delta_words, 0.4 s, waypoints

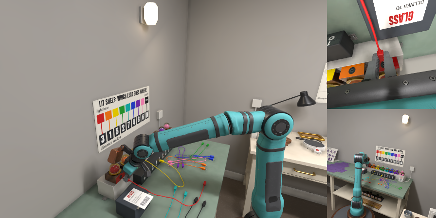R -175 570 699, -39 90 19, -44 0 -90, 12. Camera 681, 0 29 96, 100 -1 0

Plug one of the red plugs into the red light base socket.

R left 10 up 1 away 5 tipright 1 close 12
